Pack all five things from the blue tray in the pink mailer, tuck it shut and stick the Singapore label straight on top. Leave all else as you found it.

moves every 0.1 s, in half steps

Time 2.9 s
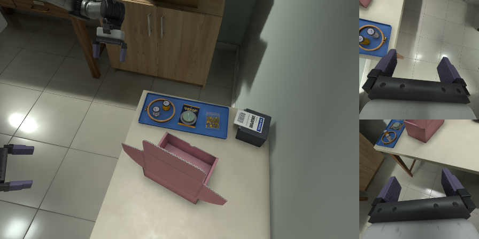C558 R405665310583550524527500404094e313604250 L441665423491572431401501514094e393666507

hold
R500494500 L500494500
R500480500e500480500 L500482500e500482500
R500466500e500468500 L500466500e498464500
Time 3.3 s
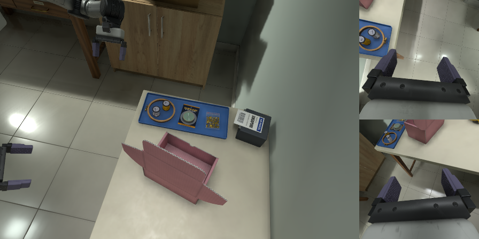C558 R405662310583550524527500404094e313602250 L441662423491572431401501514094e394665507

R500464500e500464500 L500462500e498458500
R500474500e500474500 L500472500e498470500
R500486500
hold
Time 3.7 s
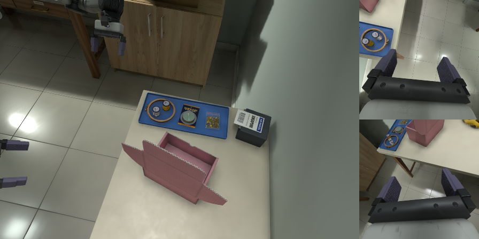C558 R405657310583550524527500404094e313596250 L441657423491572431401501514094e393659507

hold
hold
hold
B501500500
B507500496
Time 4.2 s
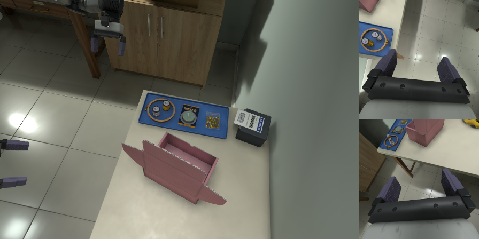C558 R405657310583550524527500404094e313596250 L441658423491572431401501514094e393659507

R500500500 B518500489
B532500481
B545501475
B554502470
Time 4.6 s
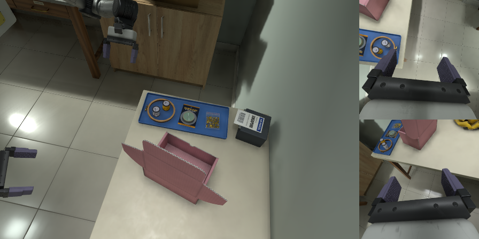C558 R414657303584550519521500402094e318596248 L457658413487572432402501520094e410659502

B560503466
B563504464
B563506463
B560508465
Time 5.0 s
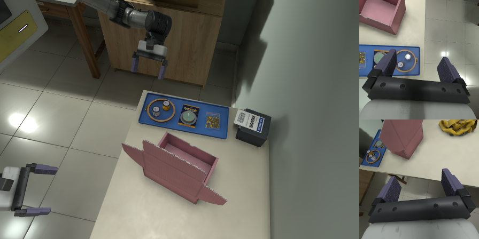C558 R430657290586550510511500401094e328596246 L484657395479572433405501531094e447659488

B553508469
B544508474
B533507479
B522505486
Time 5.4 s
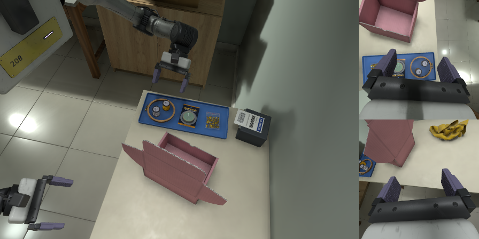C558 R440657283587550503504500400094e335596246 L502657383475572435407501537094e474659478

hold
hold
hold
hold
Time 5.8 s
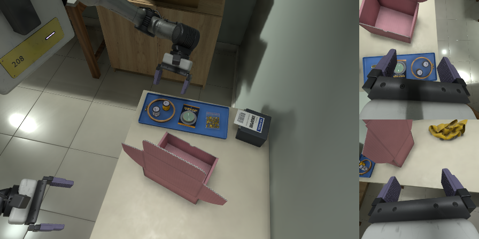C558 R439657282586550503503501400094e336596246 L502658383474572435407501538094e476659476

hold
R502500500
hold
hold
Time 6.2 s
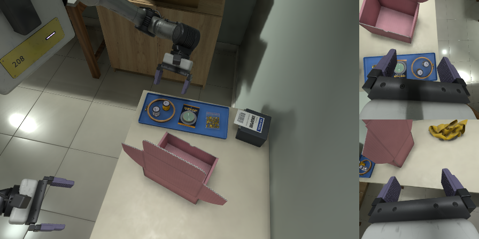C558 R440657282586550503503500400094e336596246 L502658383474572435407501538094e476659476

hold
L499504492496518485460
L496510481490536470460
L494516471487552460460
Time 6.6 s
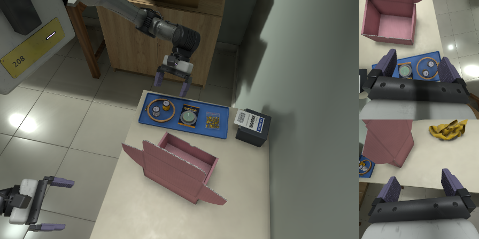C558 R440657282586550503503500400094e336596246 L502658381473572436414512549094e477659475

L494518467484560452500
L494518467483564447460
L494518467483566447464
L494518467485566448500
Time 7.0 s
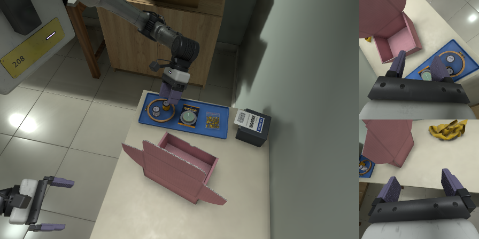C558 R440657282586550503503500400094e336596246 L501663374472575440454544577058e481659469

L494518467483566447500
L494518467483566447500
L494518467483566447500
L495518465482566449500
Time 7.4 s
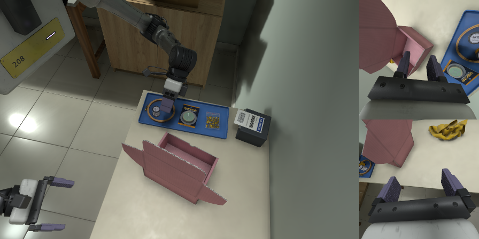C558 R440657282586550503503500400094e336596246 L499667366474579445523561576040e484658464

L495518465482568451500
L492518467484570455500
L494518467484572455500
L494518467484572455500
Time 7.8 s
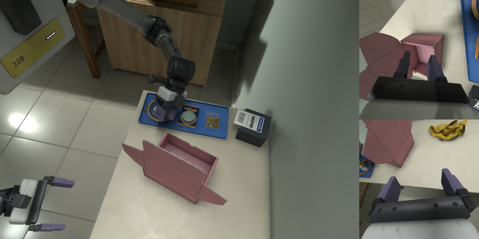C558 R440657282586550503503500400094e336596246 L498671358473581448574552543040e487656458

L494518467484572455500
L494518467486572456500
L494518467486574456500
L495516465484572455500
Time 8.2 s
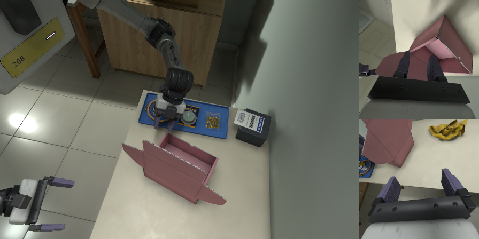C558 R440657282586550503503500400094e336596246 L497675351474585454596525491040e491654451

L494516467483568459500
L493514473486558466500
L498512482492544473500
L499506490496524485500
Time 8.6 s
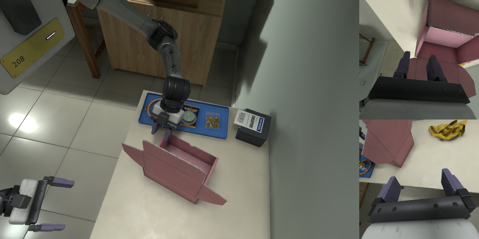C558 R440657282586550503503500400094e336596246 L496678346476586456590502456040e493652446

L499502496499508496500
L500500500
hold
hold
L495524491
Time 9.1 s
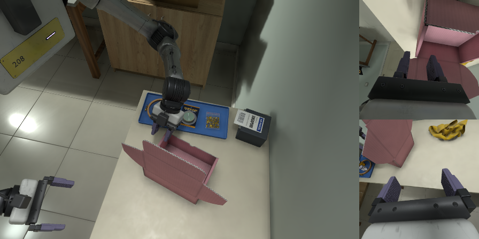C558 R440657282586550503503500400094e336596246 L496678346476587456588500452040e493652445

L490546485
L488558484
L491556489
L497550494
